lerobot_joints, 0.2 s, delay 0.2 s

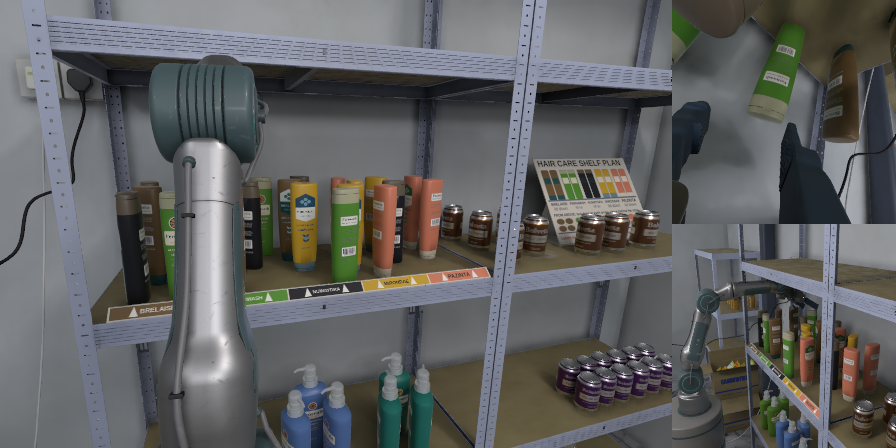R joints 8 12 77 38 52 -51, 695 30 1261, 70 39 -60, -49 87 0, 82. Torso joints 43. Base. Camera -301 -26 1333, 93 -29 -22, -29 -96 1
{"j1.pos": 7.8, "j2.pos": 11.5, "j3.pos": 76.8, "j4.pos": 38.3, "j5.pos": 51.5, "j6.pos": -51.0, "grip.pos": 91, "t1.pos": 43.5, "forward.pos": 0.0, "left.pos": 0.0, "turn_left.pos": 0.0}

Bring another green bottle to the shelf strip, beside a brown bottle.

{"j1.pos": 4.0, "j2.pos": 17.3, "j3.pos": 70.2, "j4.pos": 28.1, "j5.pos": 55.8, "j6.pos": -42.1, "grip.pos": 91, "t1.pos": 43.5, "forward.pos": 0.0, "left.pos": -0.1, "turn_left.pos": 0.0}
